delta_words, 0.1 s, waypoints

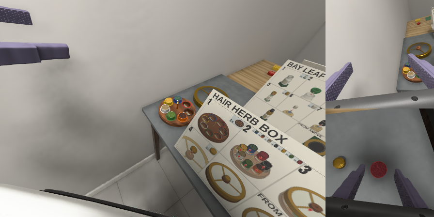R 760 442 -35, 48 87 11, 23 0 -97, 68. L -236 68 259, 53 29 79, 76 25 -60, 128. Base. Camera 517, 0 74 67, 100 0 0

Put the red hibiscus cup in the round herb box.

R right 5 down 13 away 3 L near 1 B500500500
